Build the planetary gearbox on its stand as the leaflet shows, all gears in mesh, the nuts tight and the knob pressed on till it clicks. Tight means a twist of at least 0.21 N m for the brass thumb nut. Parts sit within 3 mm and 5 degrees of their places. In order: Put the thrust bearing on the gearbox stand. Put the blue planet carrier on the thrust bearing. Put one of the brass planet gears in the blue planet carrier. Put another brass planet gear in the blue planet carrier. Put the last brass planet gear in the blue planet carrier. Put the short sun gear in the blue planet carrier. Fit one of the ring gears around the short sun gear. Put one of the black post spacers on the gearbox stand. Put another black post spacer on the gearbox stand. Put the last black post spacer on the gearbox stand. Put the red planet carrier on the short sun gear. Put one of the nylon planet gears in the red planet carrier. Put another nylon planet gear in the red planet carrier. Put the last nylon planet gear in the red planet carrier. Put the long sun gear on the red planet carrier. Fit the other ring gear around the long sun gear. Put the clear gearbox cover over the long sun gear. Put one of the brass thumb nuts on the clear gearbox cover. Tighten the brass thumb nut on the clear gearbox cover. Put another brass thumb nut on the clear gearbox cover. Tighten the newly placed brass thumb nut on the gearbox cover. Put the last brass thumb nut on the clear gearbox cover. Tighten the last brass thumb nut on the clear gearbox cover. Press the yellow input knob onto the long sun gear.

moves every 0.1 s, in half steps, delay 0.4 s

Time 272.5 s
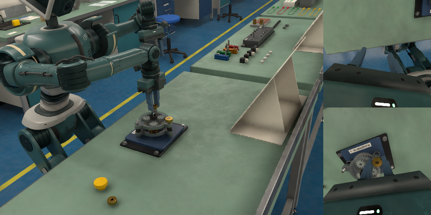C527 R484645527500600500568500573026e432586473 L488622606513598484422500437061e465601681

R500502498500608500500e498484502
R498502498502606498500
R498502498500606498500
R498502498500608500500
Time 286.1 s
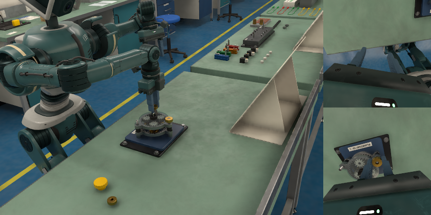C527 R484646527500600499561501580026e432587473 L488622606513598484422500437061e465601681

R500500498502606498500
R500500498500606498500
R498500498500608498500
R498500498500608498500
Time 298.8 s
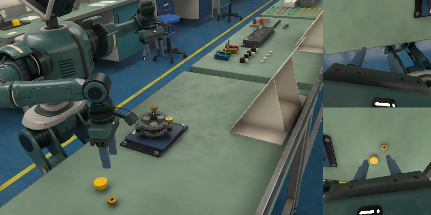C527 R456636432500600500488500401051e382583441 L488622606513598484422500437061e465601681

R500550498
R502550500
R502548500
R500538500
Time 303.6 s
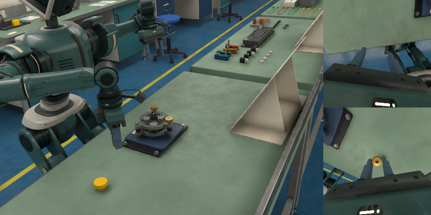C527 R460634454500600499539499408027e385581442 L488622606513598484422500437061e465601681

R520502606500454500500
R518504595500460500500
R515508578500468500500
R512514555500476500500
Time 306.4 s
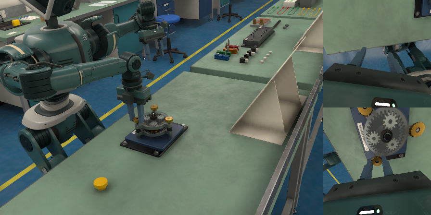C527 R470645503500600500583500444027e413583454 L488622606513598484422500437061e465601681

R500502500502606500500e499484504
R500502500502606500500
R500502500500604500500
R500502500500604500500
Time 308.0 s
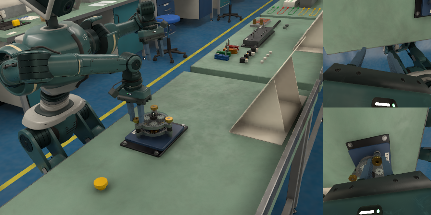C527 R470645503500600500414500550027e413572457 L488622606513598484422500438061e465601681

hold
hold
R500500502498474500500
R500500502498428500500
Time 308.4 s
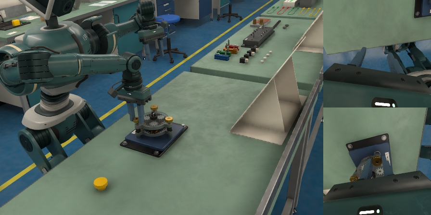C527 R470645503500600500415500552032e413572457 L488622606513598484422500437061e465601681

R500500500500398500500
R500500500500390502500
R500500500498390502500e500508498
R500502500498390500500
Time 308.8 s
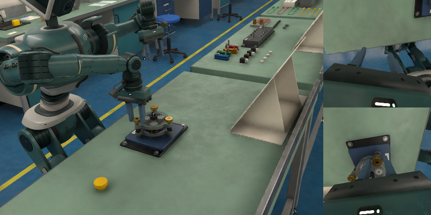C527 R470645503500600499407501538035e413573457 L488622606513598484422500437061e465601681

R500502500498388500500
R500500500498388500500
R500500500500390502500
R500500500500390502500
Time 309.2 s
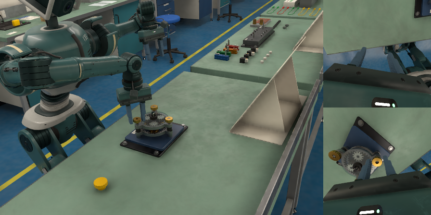C527 R470645503500600500410500456035e413576456 L488622606513598484422500438061e466601681

R500500500498388500500e500506498
R500500500498388500500
R500500500500390500500
R500502500500390502500
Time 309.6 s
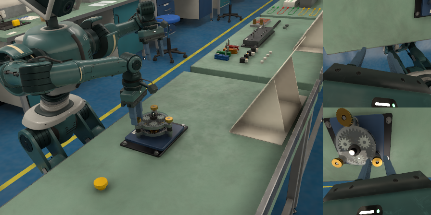C527 R470645503500600500474500404035e413579455 L488622606513598484422500437061e466601681

R500500500498388502500
R500500500498388500500e498506498
R500500500500390500500
R500500500500390502500
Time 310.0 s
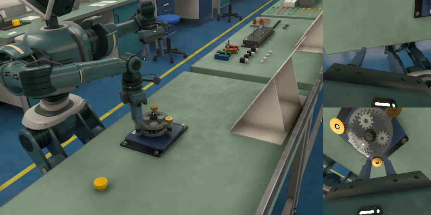C527 R470645503500600500555500417035e413581454 L488622606513598484422500438061e465601681

R500500500498390502500
R500500500498388500500
R500500500500388500500e496500497
R500500500500388502500
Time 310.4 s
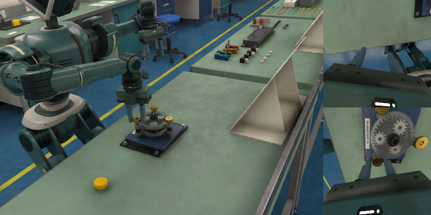C527 R470645503500600500599500487035e413584454 L488622606513598484422500437061e465601681

R500500500498388502500
R500500500498388500500
R500500500500416500481
R500500500500460500500
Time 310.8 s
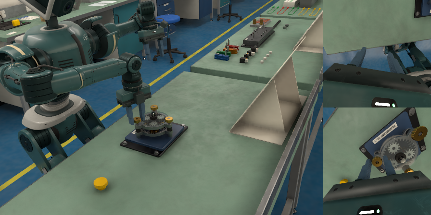C527 R470645503500600500575500566035e413585454 L488622606513598484422500437061e466601681

hold
hold
hold
hold
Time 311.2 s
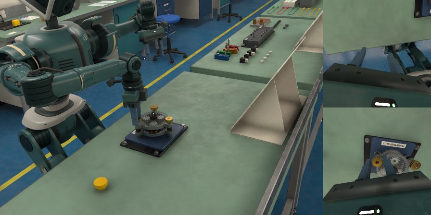C527 R470645503500600500515500599029e413587454 L488622606513598484422500437061e466601681

R500500500500526500500
R500500500500570500500
R500500500500600500500e498490500
R500500500502610500500
R500500500502610498500
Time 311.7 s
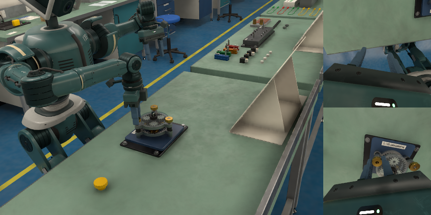C527 R470645503500600500516500599026e413587454 L488622606513598484422500437061e466601681

R500500500502610498500
R500500500502610498500e496488499
R500500500502610498500
R500502500500610498500
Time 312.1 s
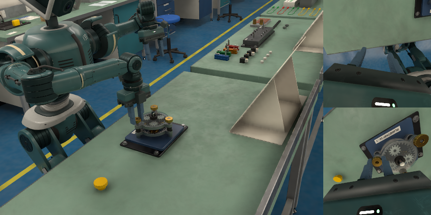C527 R470645503500600499579501561026e413586454 L488622606513598484422500437061e465601681

R500502500500610498500
R500502500500610498500
R500502500500610498500e498486502
R500502500500610498500
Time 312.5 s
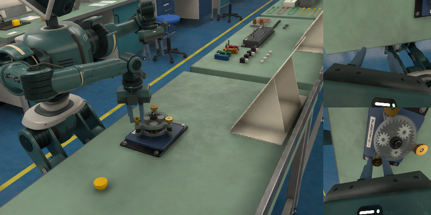C527 R470645503500600500598500482026e413584454 L488622606513598484422500437061e465601681

R500502500500610498500
R500502500500610498500
R500502500500610498500
R500502500502610498500e499484504
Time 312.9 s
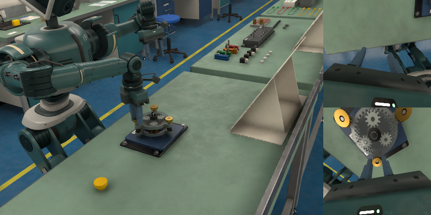C527 R470645503500600500552500414026e413582455 L488622606513598484422500438061e465601681

R500502500502610498500
R500502500502610498500
R500502500502610498500
R500500500502610498500
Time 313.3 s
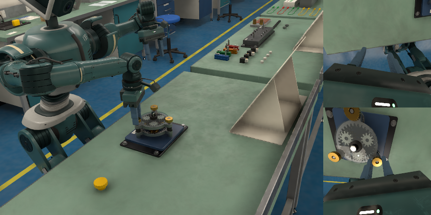C527 R470645503500600499470499405026e413580455 L488622606513598484422500437061e466601681

R500500500502610498500
R500500500502586498500
R500500500500540498500
hold
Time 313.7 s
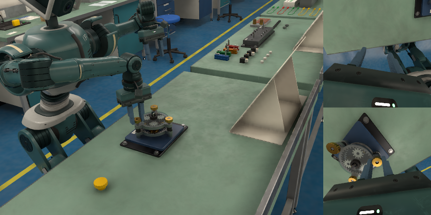C527 R470645503500600499409500459026e413577456 L488622606513598484422500438061e465601681

hold
R500500500500500500515
R500500500500500500508
hold
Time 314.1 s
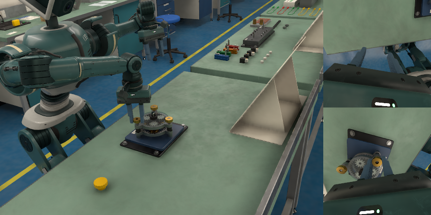C527 R470646503500600500400500507026e413575456 L488622606513598484422500437061e465601681

hold
R500500500500492498500
R500500500500452500500e500500500
R500500500498412500500
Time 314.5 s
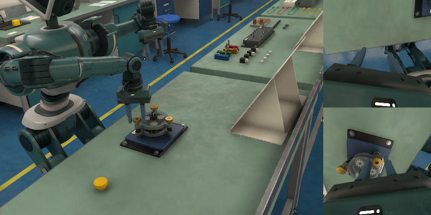C527 R470646503500600500400500507034e413575456 L488622606513598484422500437061e465601681

R500500500498394500500
R500500500498390502500
R500500500500390502500
R500502500500390500500
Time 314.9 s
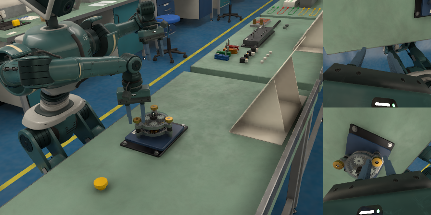C527 R470646503500600500402500482034e413575456 L488622606513598484422500437061e465601681

R500500498498390500500e498504498
R500500500498390502500
R500500502498390500500
R500502500500390500500
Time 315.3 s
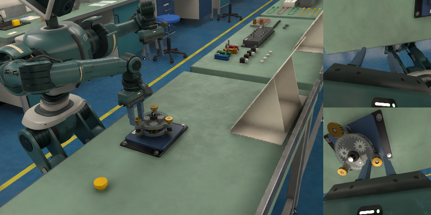C527 R470646503500600500448500415034e413579455 L488622606513598484422500437061e465601681

R500500500500390502500
R500500500498390502500
R500500500498390500500
R500500500500392500500e498504498
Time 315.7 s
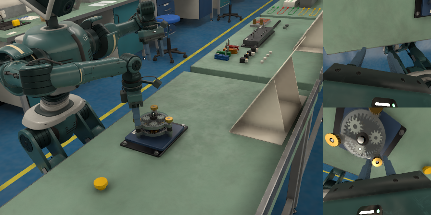C527 R470646503501600499529499404034e413581455 L488622606513598484422500437061e465601681

R500500500500390500500
R500500500498390500500
R500500500498392502500
R500500500498390502500
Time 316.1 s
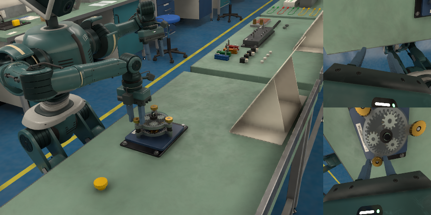C527 R470646503500600500591500458034e413584454 L488622606513598484422500437061e465601681

R500500500500390500500
R500500500500390500500e500502500
R500500500498390502500
R500500500498398502481
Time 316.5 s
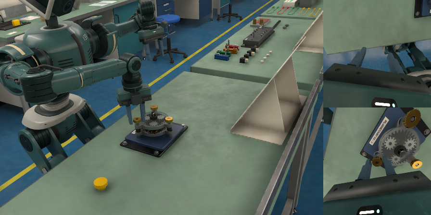C527 R470646503500600500592500540034e413585454 L488622606513598484422500437061e465601681

R500500500498438500500
R500500498500480500500
R500500500
R500500500500508500500
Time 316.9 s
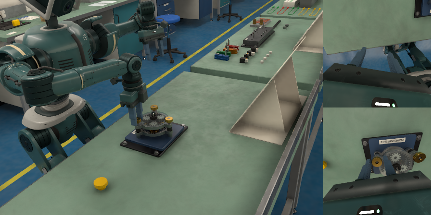C527 R470646503500600500531500595034e413586454 L488622606513598484422500437061e465601681

R500500500500546498500
R500500500500588498500
R500500500502608500500e500490502
R500500500502610498500
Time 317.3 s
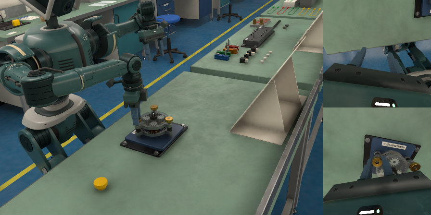C527 R470646503500600500514500599026e413587454 L488622606513598484422500437061e465601681

R500500500502610498500
R500500500502610498500
R500500500502610498500
R500500500500610498500e496486499
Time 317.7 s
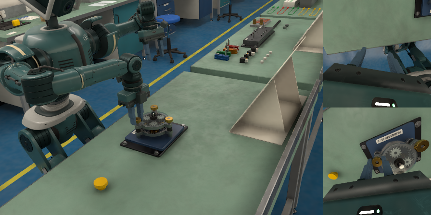C527 R470646503500600499572501569026e413586454 L488622606513598484422500438061e465601681

R500500500500610498500
R500500500500610498500
R500500500500610498500
R500500500500610498500
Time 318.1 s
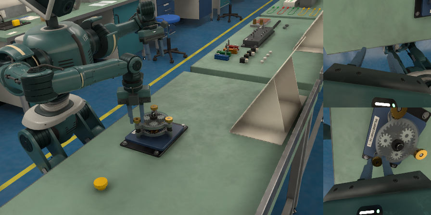C527 R470646503500600500600500492026e413585454 L488622606513598484422500437061e466601681

R500500500500610498500e498486502
R500500500500610498500
R500500500500610498500
R500500500502610498500
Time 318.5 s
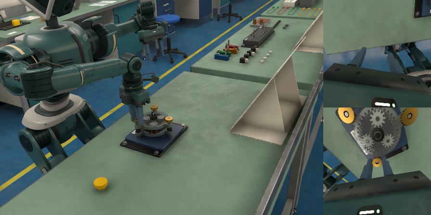C527 R470646503500600500560500420026e413583454 L488622606513598484422500438061e466601681

R500500500502610498500e498486502
R500500500502610498500
R500500500502610498500
R500500500502610498500
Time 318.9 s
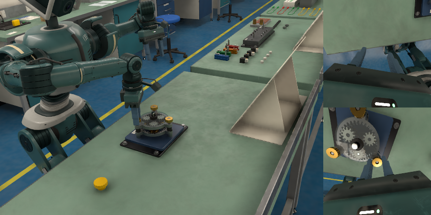C527 R470646503500600499480499402026e413580455 L488622606513598484422500437061e466601681

R500500500502610498500e497484504
R500500500502604498500
R500500500500564498500
R500500500500522498500
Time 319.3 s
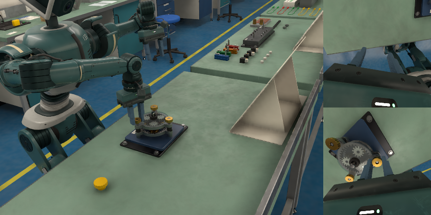C527 R470646503500600499414500449026e413578456 L488622606513598484422500437061e465601681

hold
hold
R500500500500498500514
R500500500500498500508
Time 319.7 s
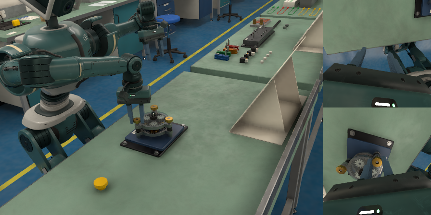C527 R470646503500600499400500507026e413575457 L488622606513598484422500437061e465601681

R500500500500500498500
hold
R500500500500492500500
R500500500500452500500
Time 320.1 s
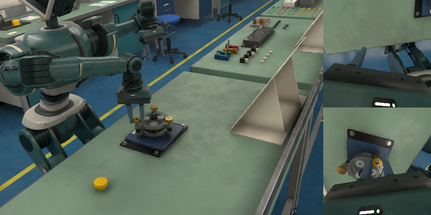C527 R470646503500600500400500507032e413575457 L488622606513598484422500437061e465601681

R500500500498412500500
R500500500498394500500
R500500500498390502500
R500500500498390502500
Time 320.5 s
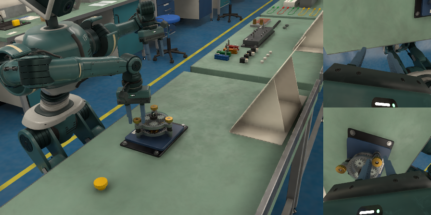C527 R470646503500600500400500500034e413575456 L488622606513598484422500437061e465601681

R500500500500392500500e500508498
R500500500500390500500
R500500500498390502500
R500500500498390502500
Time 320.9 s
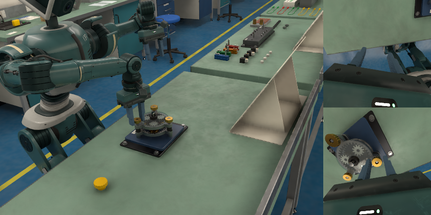C527 R470646503500600499431499428034e413578455 L488622606513598484422500437061e465601681

R500500500500390500500
R500502500500390500500e498506498
R500500500498390500500
R500498500498390500500
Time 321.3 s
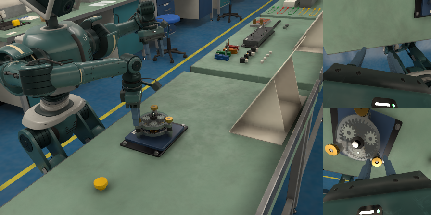C527 R470646503500600499508499400034e413581455 L488622606513598484422500437061e465601681

R500500500498390502500
R500502500498390502500
R500500500500390502500
R500500500500390500500e498506498
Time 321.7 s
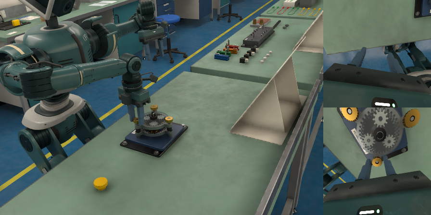C527 R470646503500600499580499440034e413582454 L488622606513598484422500437061e465601681

R500500500500390500500
R500500500498390502500
R500500500498390502500
R500500500498390500500
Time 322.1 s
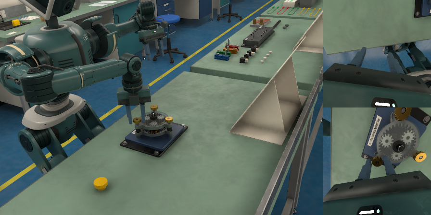C527 R470646503500600500598500520034e413585454 L488622606513598484422500437061e465601681

R500500500500398500481e500500500
R500500500500438502500
R500500500500478500500
hold
